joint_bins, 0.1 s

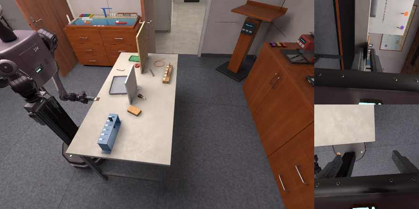R joints 2 130 9 138 -64 34 149, 326 -301 389, 0 0 -100, 0 -100 0, 110. L joints -33 7 -36 57 66 53 134, 226 179 0, 100 0 0, 0 0 100, 14. Torso joints 859. Base. Camera 988 -718 1006, -11 66 -75, 99 13 -4

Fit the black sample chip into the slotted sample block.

128 128 128 128 128 128 128 255 128 129 127 129 128 127 127 1 128 128 128 128
